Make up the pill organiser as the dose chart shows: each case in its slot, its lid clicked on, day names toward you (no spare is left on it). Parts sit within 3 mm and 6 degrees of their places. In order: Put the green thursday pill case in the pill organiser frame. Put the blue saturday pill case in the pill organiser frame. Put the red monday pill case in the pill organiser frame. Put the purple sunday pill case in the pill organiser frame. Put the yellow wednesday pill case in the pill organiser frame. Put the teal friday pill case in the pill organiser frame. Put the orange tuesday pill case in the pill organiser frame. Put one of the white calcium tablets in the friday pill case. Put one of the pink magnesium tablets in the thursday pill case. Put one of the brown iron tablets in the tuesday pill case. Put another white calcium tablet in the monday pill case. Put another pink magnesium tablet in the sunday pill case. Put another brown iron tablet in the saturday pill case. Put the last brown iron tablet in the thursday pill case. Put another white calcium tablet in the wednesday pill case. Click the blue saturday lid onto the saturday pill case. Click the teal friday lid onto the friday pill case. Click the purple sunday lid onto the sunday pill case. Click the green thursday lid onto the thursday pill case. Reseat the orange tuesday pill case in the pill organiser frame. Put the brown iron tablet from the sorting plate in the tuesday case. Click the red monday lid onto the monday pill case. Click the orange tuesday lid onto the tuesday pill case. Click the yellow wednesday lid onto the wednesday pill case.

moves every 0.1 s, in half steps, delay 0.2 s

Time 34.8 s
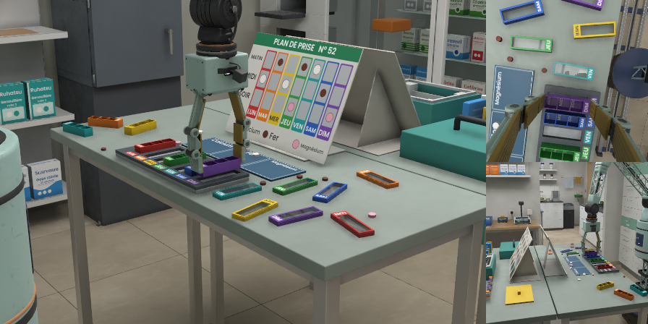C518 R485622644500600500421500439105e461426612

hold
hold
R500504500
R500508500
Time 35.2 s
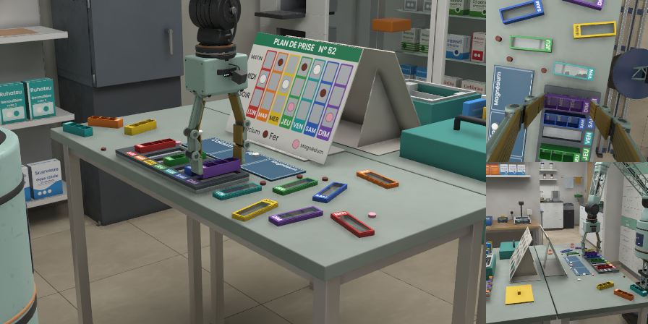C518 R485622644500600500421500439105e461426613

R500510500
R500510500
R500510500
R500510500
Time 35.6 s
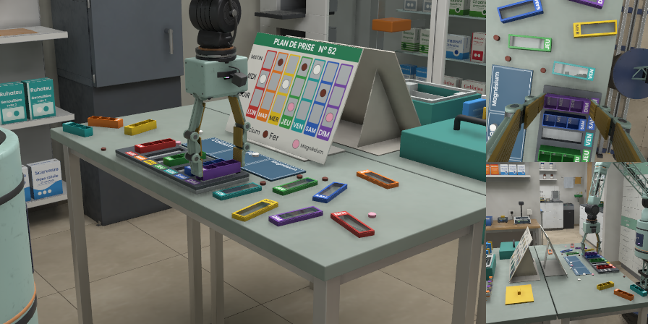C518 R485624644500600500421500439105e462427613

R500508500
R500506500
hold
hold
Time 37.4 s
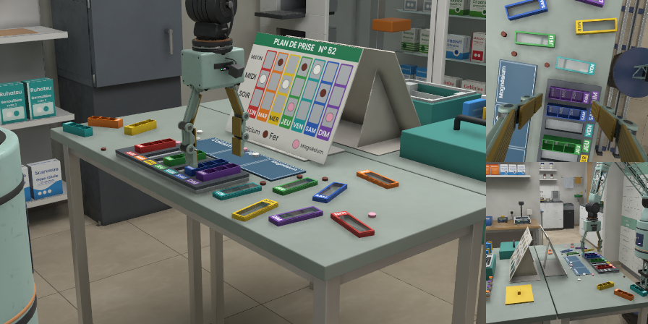C518 R481618652500600500422501438118e454425617

R452502593503492501500
R451502594503492501500
R452502593503494501500
R452500593503494501500
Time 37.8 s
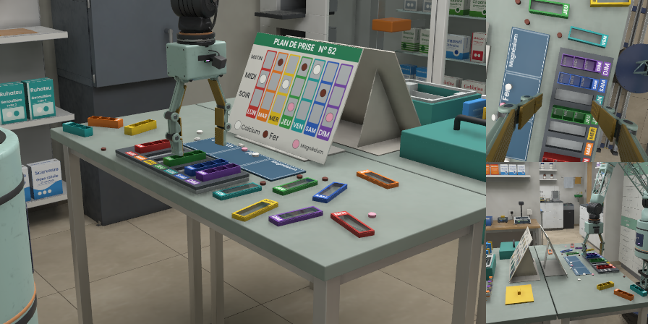C518 R470618672500600499425499433118e443429627

R454500592503494501500
R452502593504492500500
R452502593505492502500
R452500591505494502500
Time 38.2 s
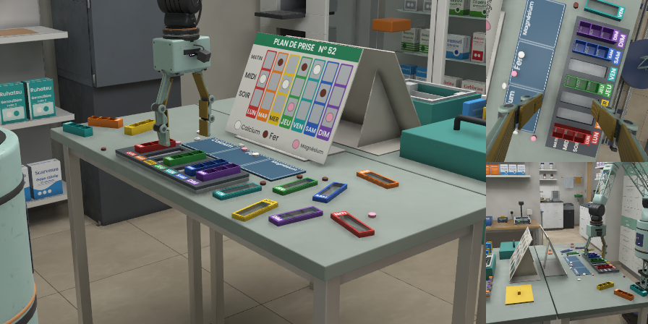C518 R460618693501600498429499430118e434435636

R454502592503494501500
R452502593503492501500
R452502593504492500500
R454502592504494500500
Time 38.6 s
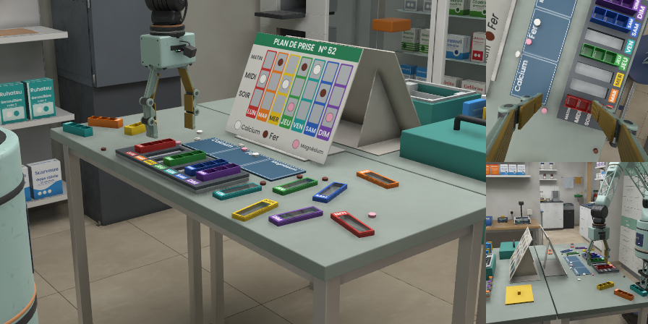C518 R449618713500600498432499426118e425443645

R452502593504494500500
R455502594505494502500
R454502592505494502500
R454500592504492500500
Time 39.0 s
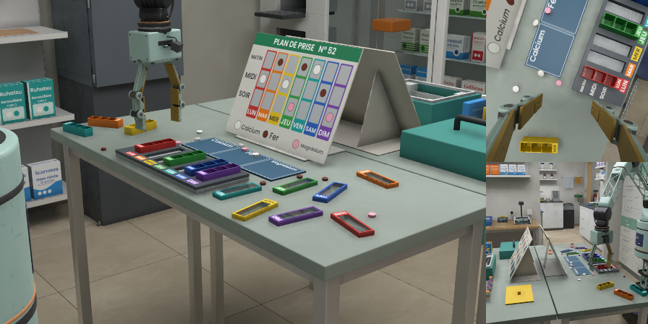C518 R439619733500600498436499423118e418453653

R452502593504492500500
R457502584504494500500
R466504571504496500500
R475502553
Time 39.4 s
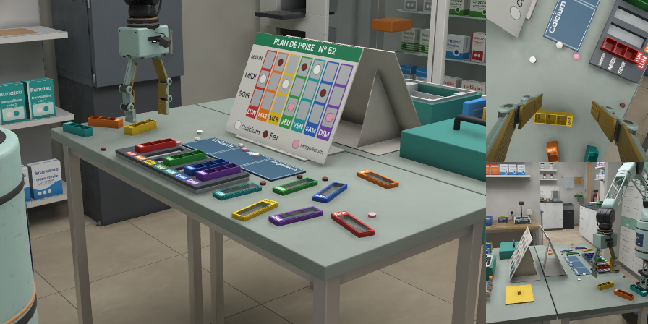C518 R428618753500600498440498420118e410467661

R485502532505498502500
R492500515
R498500505
R501500502
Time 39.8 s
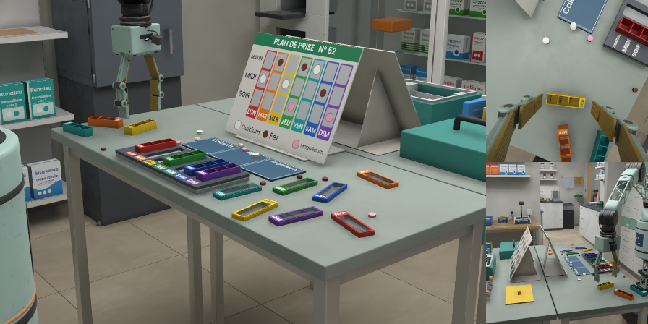C518 R423619762500600498442499419118e408473664

R502500499502500499500
hold
hold
R502518499
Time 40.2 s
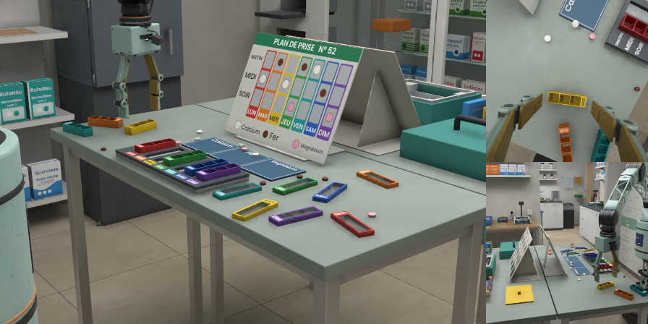C518 R423618763500600500442500419118e408472663

R502536499
R502546499
R500540500
R500526500
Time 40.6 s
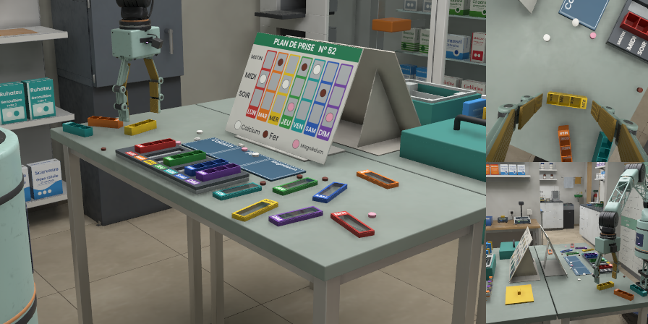C518 R424624762500600500442500419118e408476665

R500514500
hold
hold
hold
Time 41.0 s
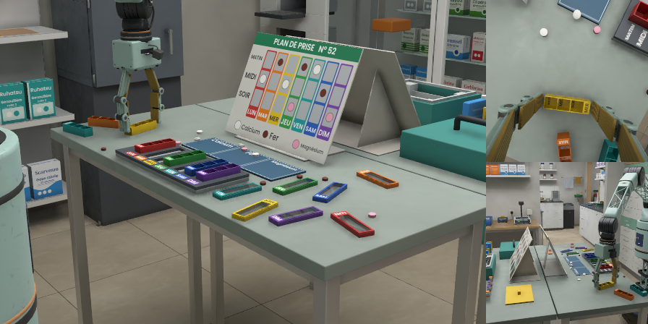C518 R424629762500600500442500419118e408479665

R500500500500500500478
hold
hold
hold
hold
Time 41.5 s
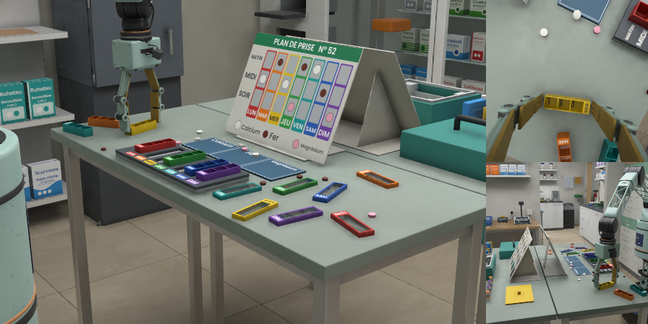C518 R424628762500600500442500419113e408478665

hold
hold
hold
R500478500
R503454496
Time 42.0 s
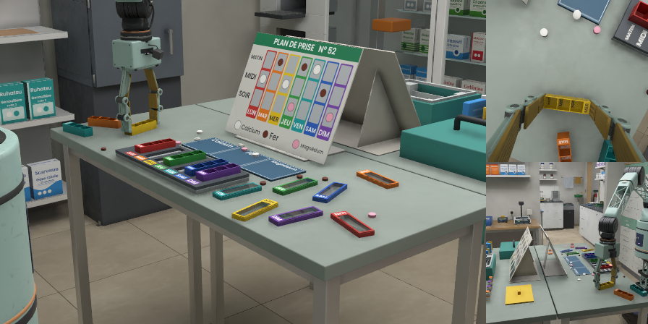C518 R424628762500600500442500419105e408478665

R508434476500504500500
R519438453498506501500
R529456428498508501500
R535482413496508502500
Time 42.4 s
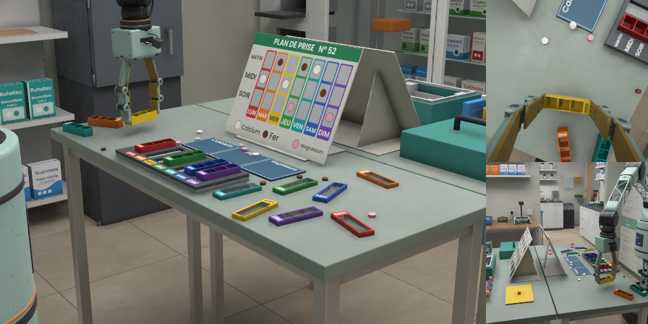C518 R426617757501600501440501420105e409465660

R538498405496508502500
R538500405496510500500
R538498405496510500500
R539500404494508501500
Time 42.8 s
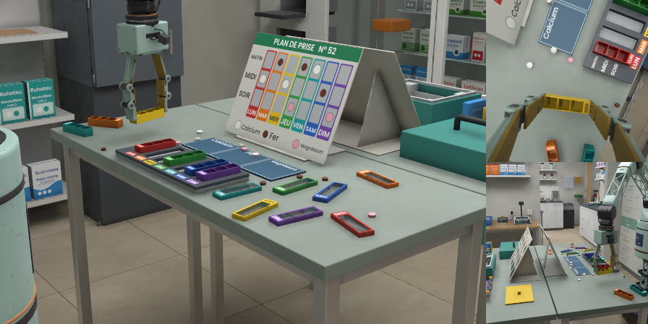C518 R433615738500600502435502424105e415450651

R538500405494508501500
R538500405496510500500
R538500405496510500500
R540500404496510500500
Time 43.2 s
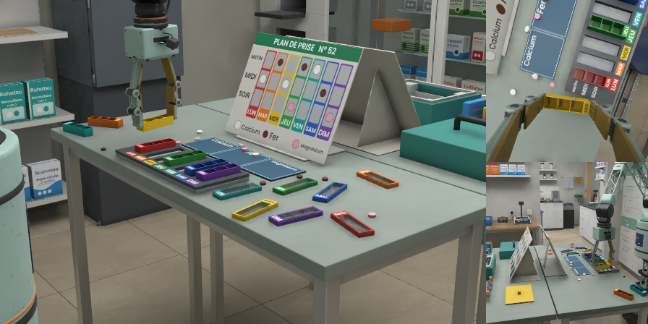C518 R442614717500600502430501429105e421439643

R538500405496508500500
R538500405496508500500
R536502406496508500500
R536508411496510500500
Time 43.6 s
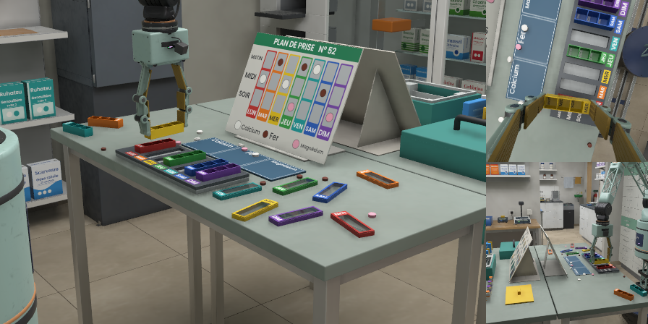C518 R450615697500600502425501434105e428431635

R527522433496508500500
R517534458496506500500
R509534482
R502520495
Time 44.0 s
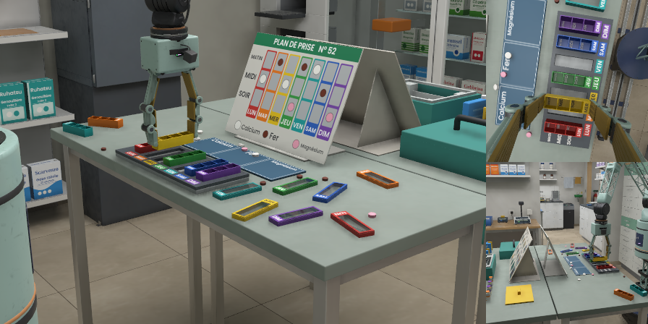C518 R456619682499600501421500438105e435429631

R500508500
hold
hold
hold
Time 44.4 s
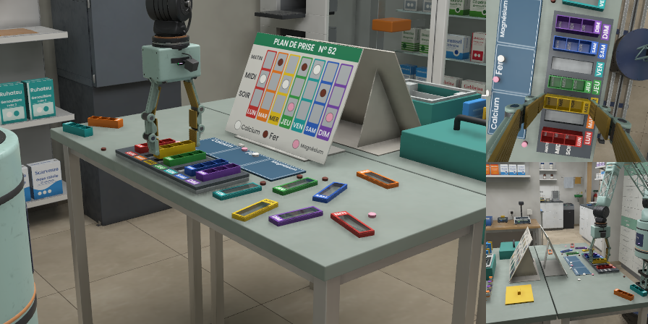C518 R456622681500600500421500439105e436432632

R500502500
R500506500
R500508500
R500510500
R500510500
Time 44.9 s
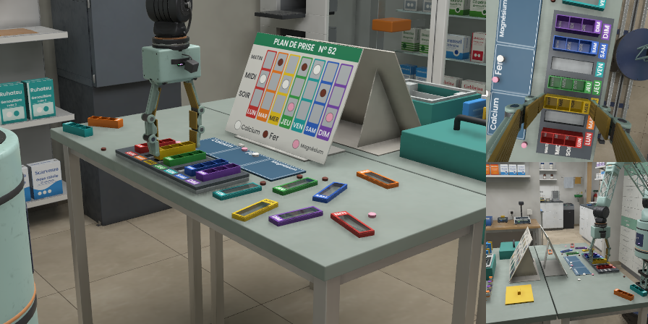C518 R456623681500600500421500439105e436432633

R500510500
R500508500
R498506501
R500504500
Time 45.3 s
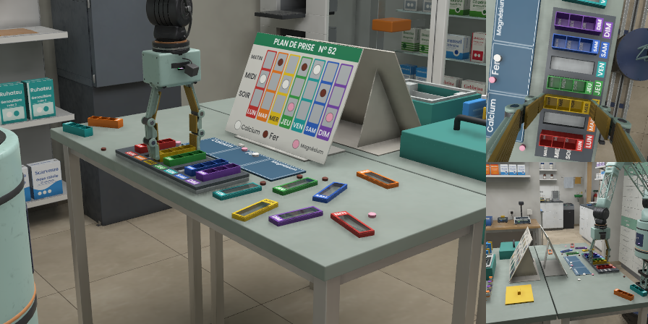C518 R456625681500600500421500439105e436434634

R500502500
hold
hold
R500500500500500500513
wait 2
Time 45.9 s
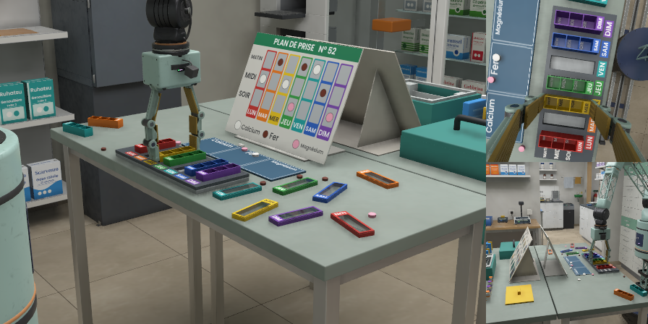C518 R456625681500600500421500439105e436434634

hold
hold
hold
R499488503
R497468504
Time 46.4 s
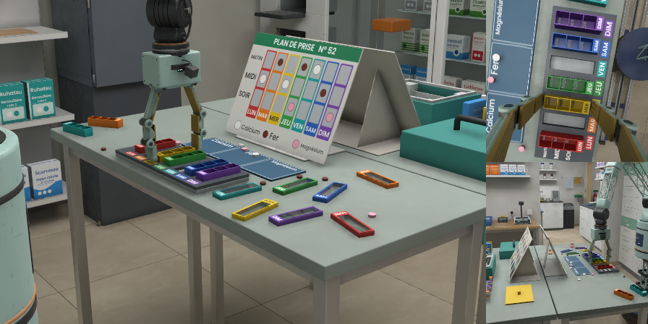C518 R456625681500600500421500439118e436434634

R480460519500490500500
R453470546500472500500
R433488567497458499500
R427496572497452499500
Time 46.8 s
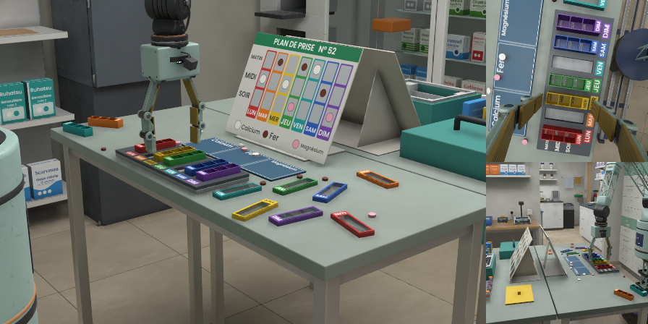C518 R453619684500600501425500434118e431430633

R427500572500452500500
R428502571503452501500
R428502571503454501500
R428502571504454503500
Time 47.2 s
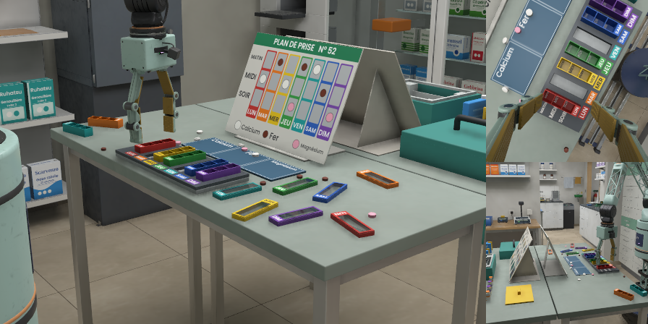C518 R438618699501600499453499412118e418434641

R426502571502454504500
R428502571501454502500
R427502572503452501500
R428502571504452503500
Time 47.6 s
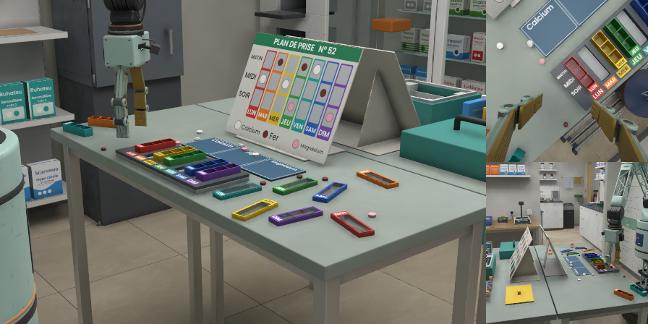C518 R422618715501600499486499401118e407440647

R428502571504454503500
R428502571504454503500
R428502571504454503500
R428502571504454503500
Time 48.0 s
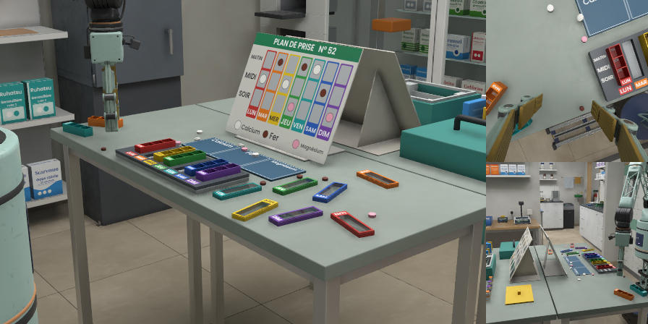C518 R406618730501600499523498403118e397448653

R428502571503454501500
R427502572504454500500
R432502565504458503500
R446502554504464503500
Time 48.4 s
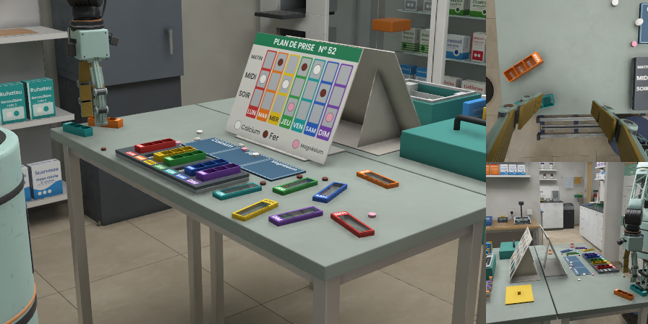C518 R390618746501600498556498417118e386458659

R463502538504474503500
R477502525505484502500
R489500514
R496500504503498501500
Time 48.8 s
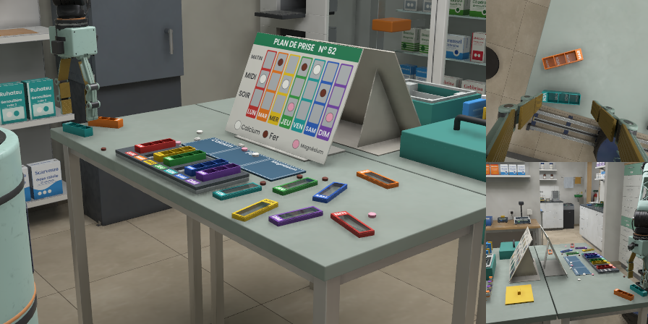C518 R379619756500600498574499433118e381465662

hold
hold
hold
hold
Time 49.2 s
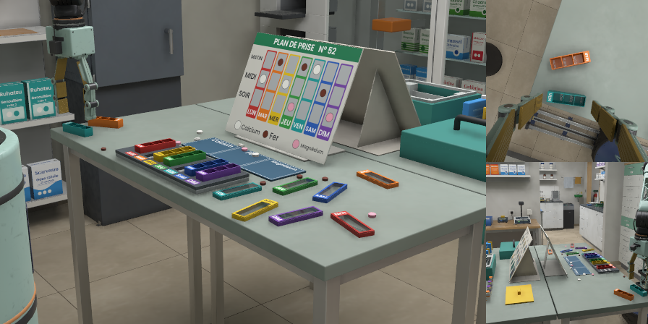C518 R378619757500600500576500435118e380465662

R501518502
R499534503
R499546503
R498540501
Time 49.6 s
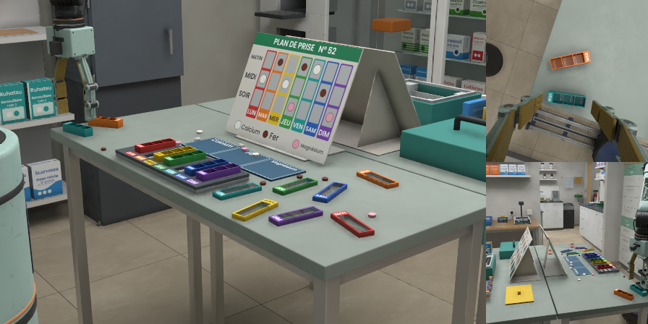C518 R378621758500600500576500435118e380467663

R500526500
R501512502
hold
hold
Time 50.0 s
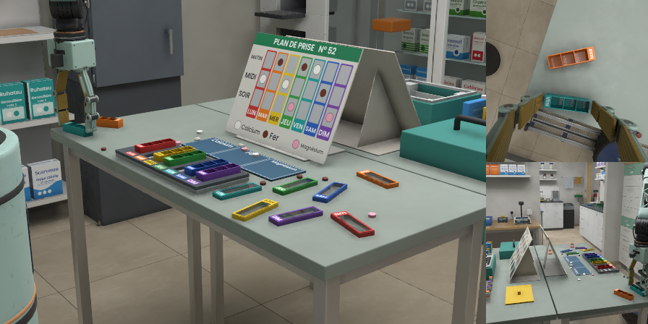C518 R378628758500600500576500435118e380472665

hold
R500500500500502500478
R500500500
hold
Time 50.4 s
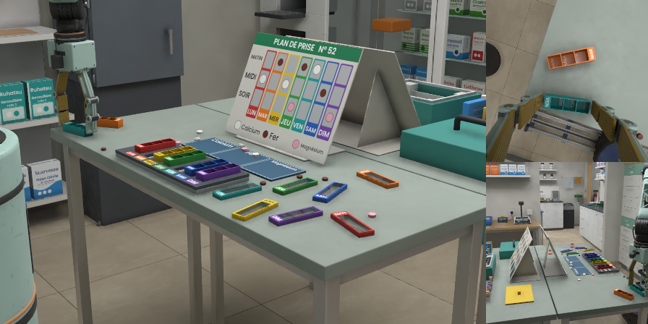C518 R378629758500600500575500434118e380472665

hold
hold
hold
hold
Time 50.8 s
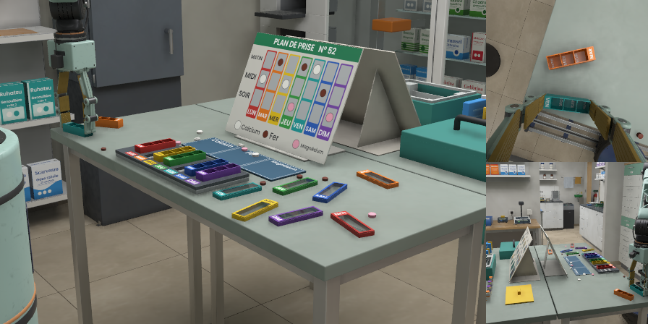C518 R378629758500600500575500434105e380472665

hold
R500476500
R503450496500498500500
R522432476500488500500
R542438454500478500500
R562460436498472501500
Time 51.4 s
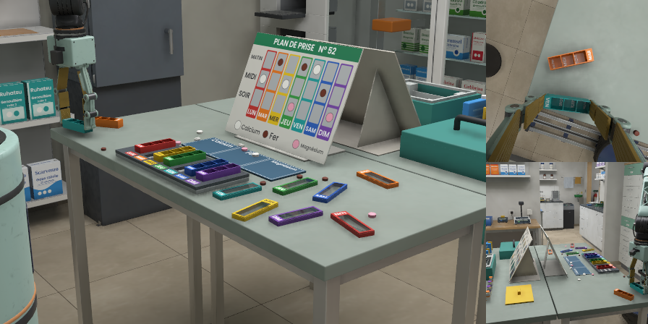C518 R379621757500600501576500435105e381464662

R574484425496472502500
R577500421496470500500
R579500421495470498500
R576498420495470498500
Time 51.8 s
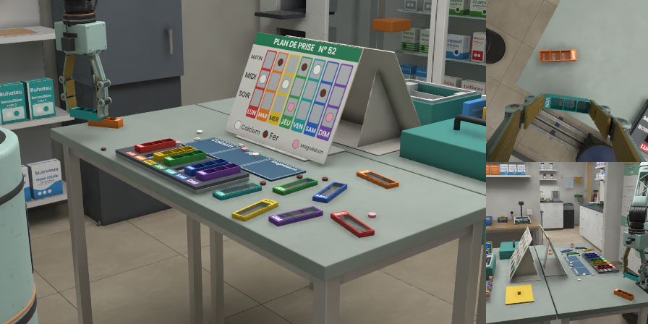C518 R393615743499600502588501453105e391448654

R577502421495468498500
R579502421497468499500
R577500421497470499500
R576500420495470498500
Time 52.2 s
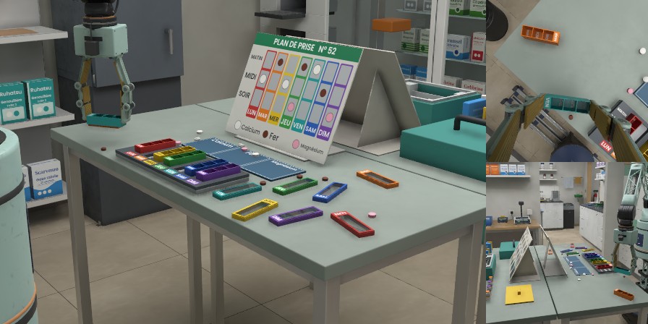C518 R409615726499600502597501476105e402439647

R576498420495470498500
R576500420496470497500
R577500421497470499500
R576500420497468499500
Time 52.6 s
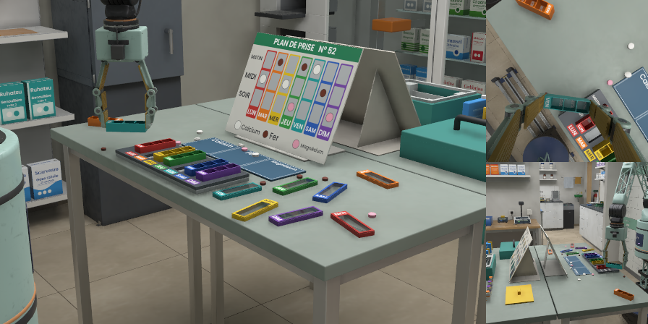C518 R426615708499600501600501499105e414433640

R576500420496470497500
R577500421496470497500
R577500421496470497500
R576500420497470499500
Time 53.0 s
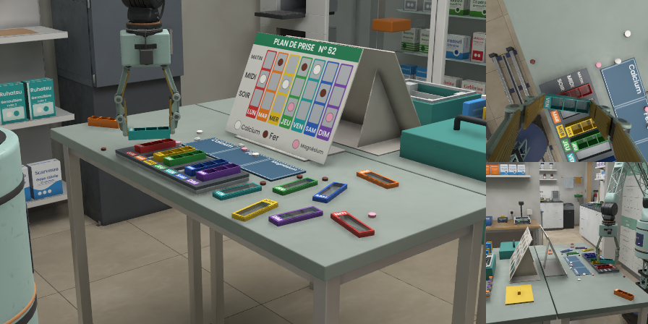C518 R443615691499600502597500522105e426427633

R576500420497470499500
R577500421496470497500
R574508425496470497500
R556522441496476497500
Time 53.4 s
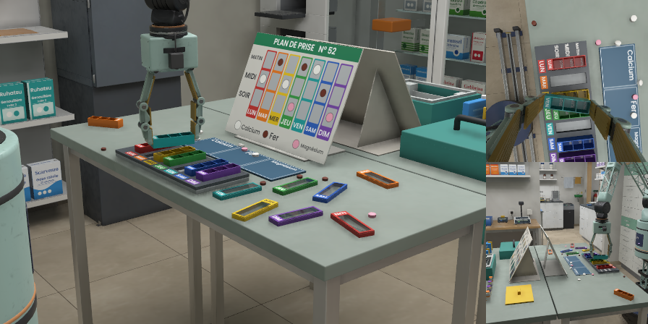C518 R460615674499600502589500545105e440424624

R536536464497482499500
R517532485496488497500
R506520495498494496500
R499508498499498498500
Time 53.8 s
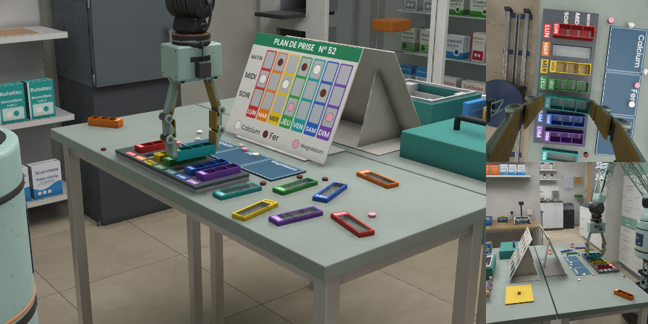C518 R470620663499600501580501560105e448427622

R498504501
hold
hold
hold
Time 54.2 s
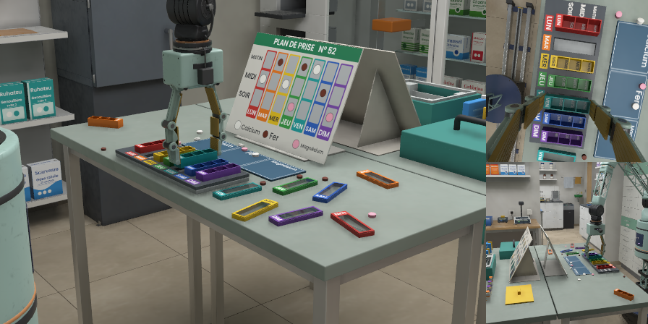C518 R471622663500600500579500561105e448428623

R500504500
R500508500
R500510500
R500510500
R500508500
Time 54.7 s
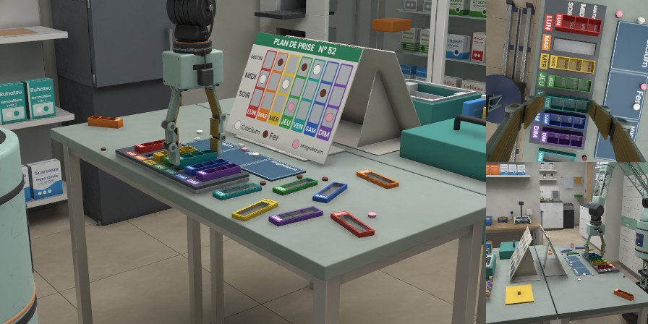C518 R471623663500600500579500561105e449429624

R500508500
R500508500
R500506500
R500504500
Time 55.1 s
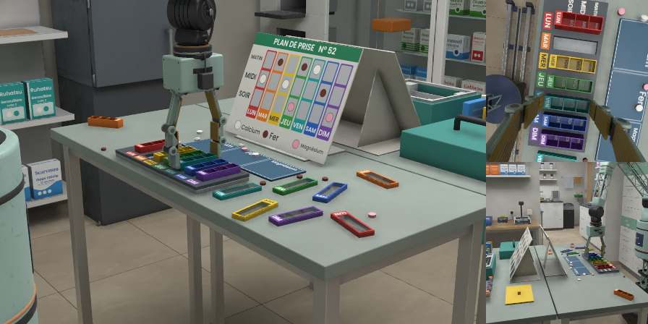C518 R470625663500600500579500561105e449431625

hold
hold
hold
R500500500500500500513
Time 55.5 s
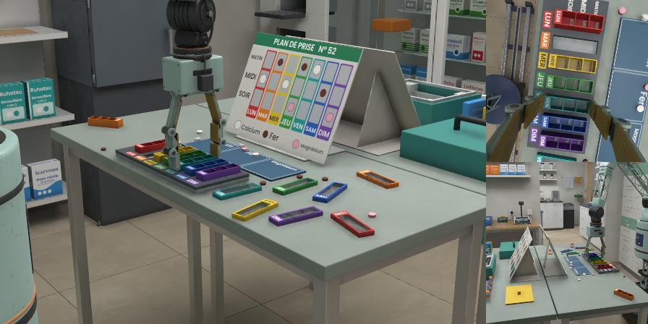C518 R470626663500600500579500561105e449431625

hold
hold
hold
hold
hold
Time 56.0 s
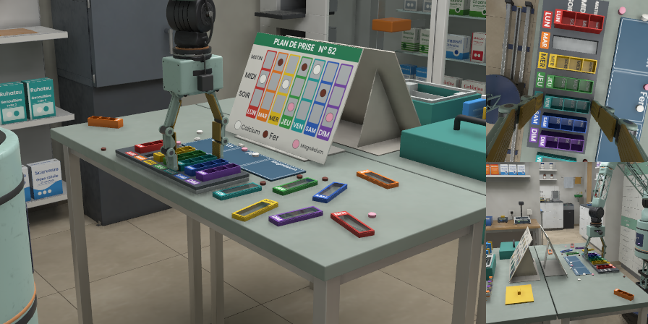C518 R470626663500600500579500561118e449431625

R498488501
R496466504
R484458526500504500500
R462470559500514500500
R446490585498520501500
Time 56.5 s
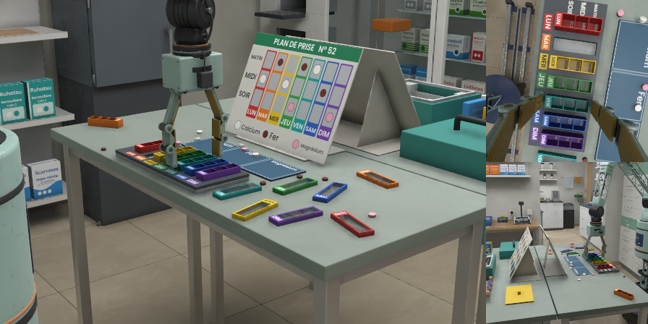C518 R470621664500600500580500561118e446427623

R441498592498522501500
R443500591500524500500
R442502589502524499500
R440500590503522501500
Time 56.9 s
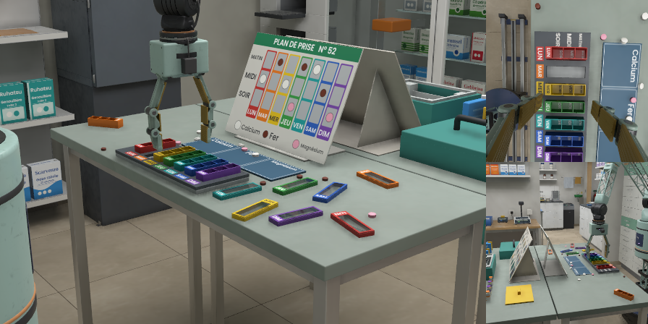C518 R458618681500600499588500548118e435430632

R440502590503522501500
R441502592503522501500
R441502592504522500500
R442502589505522502500
